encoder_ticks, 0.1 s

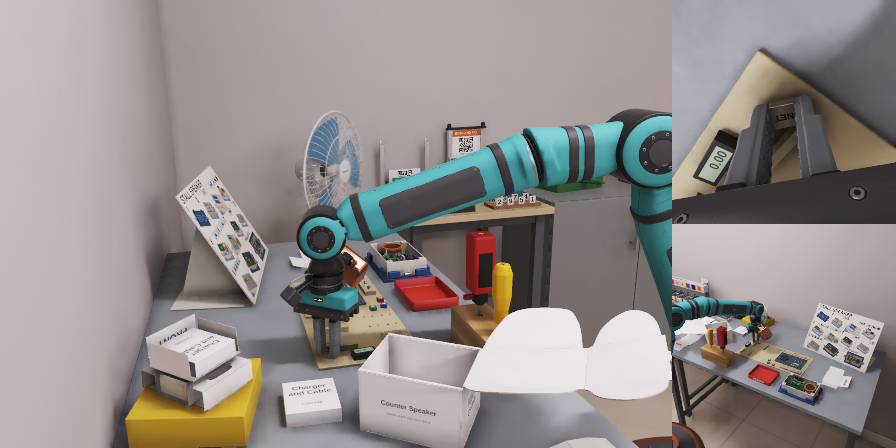R joints 17 17 92 0 72 117, 779 -220 21, 0 0 -100, 72 -70 0, 17. Camera 998 720 515, -24 -94 -26, -96 26 -4
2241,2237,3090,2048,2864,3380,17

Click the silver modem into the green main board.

2245,2229,3071,2048,2891,3365,0
